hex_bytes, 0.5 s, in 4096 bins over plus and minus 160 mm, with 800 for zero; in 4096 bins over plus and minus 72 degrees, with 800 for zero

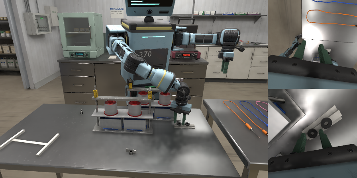R 272 555 918, 0 100 0, 86 0 -51, 39. L 567 280 1074, 0 100 0, -22 0 -98, 38. Base. Camera 587, 0 35 94, 100 0 0

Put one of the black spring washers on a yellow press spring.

7FE7FF833800800800D8C800800800800800800A75800800800
